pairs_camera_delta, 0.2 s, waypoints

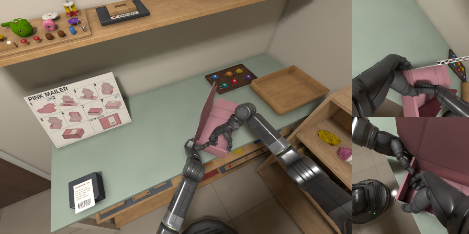R 222 149 837, 12 91 39, -86 -10 50, 61, tips 16 6 124, 21 82 125, 4 82 125, -12 78 122, -27 79 109. L 125 123 849, 69 -32 66, 71 9 -70, 71, tips 16 -1 125, 21 -78 126, 4 -95 125, -12 -100 122, -28 -82 109. Base. Camera 1640, -4 -59 -80

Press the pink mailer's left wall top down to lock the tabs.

R: position x=-1 y=+3 z=-1 rotation rx=-6.8 ry=-1.6 rz=-1.6 grip=-14 thumb thumb_x=+0 thumb_y=+5 thumb_z=+0 index index_x=+0 index_y=+0 index_z=+0 middle middle_x=+0 middle_y=+0 middle_z=+0 ring ring_x=+0 ring_y=+0 ring_z=+0 little little_x=+0 little_y=+0 little_z=+0 | L: position x=+2 y=+2 z=+1 rotation rx=+2.4 ry=-1.9 rz=+2.3 grip=+1 thumb thumb_x=-5 thumb_y=+5 thumb_z=-1 index index_x=+0 index_y=+7 index_z=-1 middle middle_x=+0 middle_y=-1 middle_z=+0 ring ring_x=+0 ring_y=+0 ring_z=+0 little little_x=+0 little_y=+1 little_z=+0 | base forward=+0 left=+0 turn_left=+0.0
